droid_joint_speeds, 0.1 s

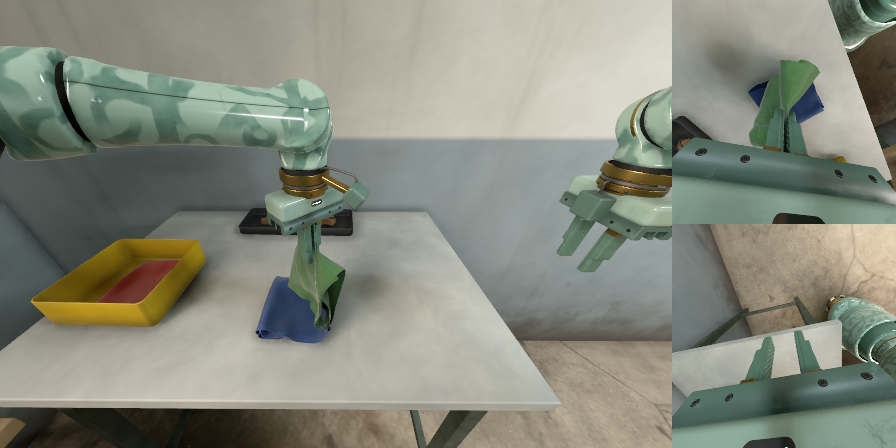R joints 129 66 -94 95 151 -135 -10, 513 -400 1003, 1 -1 -100, -100 0 -1, 29. L joints 139 14 -110 86 153 -99 137, 530 44 995, 0 0 -100, -68 73 0, 4. Torso joints 189. Base. Head 0 32. Camera 226 0 1243, 85 0 -52, 0 -100 0

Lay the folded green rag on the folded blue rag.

[-0.01, 0.00, 0.00, -0.01, 0.00, 0.00, -0.01, 0.73, 0.09, 0.06, -0.09, 0.13, 0.01, 0.10, 0.28, 1.00, 0.000, 0.000, 0.000, 0.00, 0.00, 0.00]
